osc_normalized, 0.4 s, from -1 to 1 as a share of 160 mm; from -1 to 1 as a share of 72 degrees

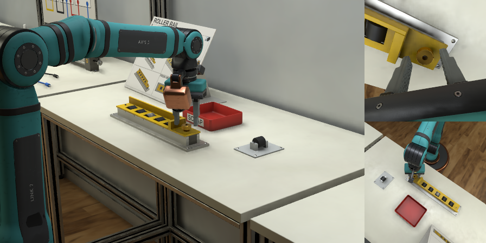R 600 -168 71, 0 0 -100, 12 -99 0, 46. Camera -916 -833 602, 87 39 -31, 40 -92 -3

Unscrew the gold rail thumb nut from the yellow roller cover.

[-0.001, 0.001, -0.046, 0.000, 0.000, 0.000, 0.17]
